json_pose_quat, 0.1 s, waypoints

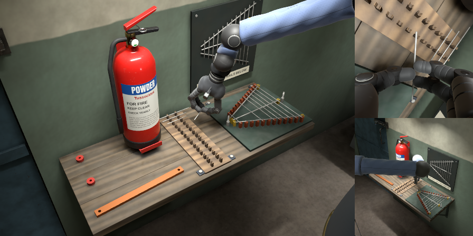R 634 -700 79, 30 -2 -95, 95 -8 30, 0, tips 0 -9 158, 15 9 160, -15 9 160. Base. Camera 289 333 925, 31 -71 -63, -92 -39 -2
{"arm": {"position": [0.634, -0.700, 0.079], "rotation": [0.109, 0.728, 0.668, 0.108], "gripper": 0.000, "thumb": [0.000, -0.009, 0.158], "index": [0.015, 0.009, 0.160], "middle": [-0.015, 0.009, 0.160]}, "base": [0.000, 0.000, 0.000]}

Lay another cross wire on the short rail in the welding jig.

{"arm": {"position": [0.590, -0.726, 0.084], "rotation": [0.070, 0.648, 0.753, 0.093], "thumb": [0.000, -0.006, 0.157], "index": [0.015, 0.007, 0.159], "middle": [-0.015, 0.007, 0.159]}, "base": [0.000, 0.000, 0.001]}
